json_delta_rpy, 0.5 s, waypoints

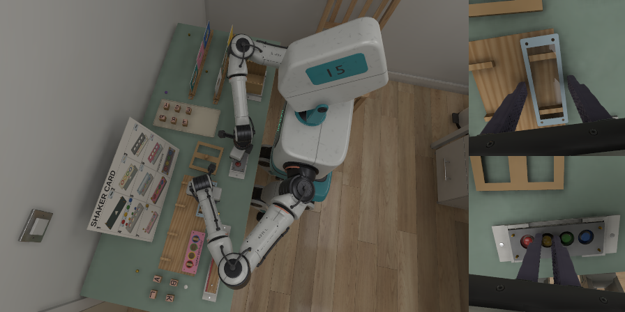R 266 68 29, 0 0 -100, -18 -98 0, 17. L 356 289 26, 0 0 -100, -100 -5 0, 70. Base. Camera 223 479 1191, 5 -33 -94, -97 -25 3

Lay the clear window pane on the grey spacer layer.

{"right": {"position": {"x": 0.1, "y": -0.7, "z": 0.7}, "rotation": {"roll": 0.0, "pitch": -0.1, "yaw": 0.1}, "grip": 0.18}, "left": {"position": {"x": -0.7, "y": 0.7, "z": 0.3}, "rotation": {"roll": 0.0, "pitch": -0.3, "yaw": 0.3}, "grip": 0.43}, "base": {"forward": -0.1, "left": 0.1, "turn_left": 0.0}}
